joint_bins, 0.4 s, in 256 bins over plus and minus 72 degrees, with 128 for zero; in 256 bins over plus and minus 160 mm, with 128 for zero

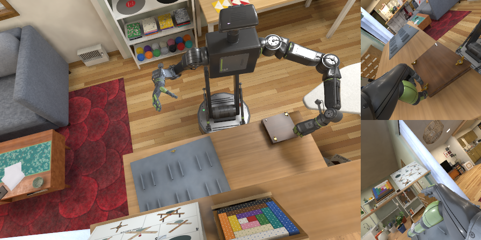R joints -24 26 72 142 86 -49 57, 315 -396 1211, 79 61 -8, 60 -73 32, 96, tips 15 -12 123, 21 106 124, 4 106 125, -13 107 122, -28 104 102. L joints 76 63 -84 78 121 -71 -78, 482 337 928, 1 2 -100, -11 99 1, 9, tips 15 -30 125, 16 -63 125, 6 -44 74, -10 -41 66, -21 -39 59. Torso joints 444. Base. Camera 893 -239 2226, -41 -9 -91, 9 99 -14

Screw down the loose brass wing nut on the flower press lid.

128 128 128 128 128 128 128 255 128 128 128 128 128 128 128 128 128 128 128 128 128 128 128 133 145 117 162 90 170 216 25 128 128 128 128 128 128 128 128 128 128 128 128 128 128 128 128 128 128 128
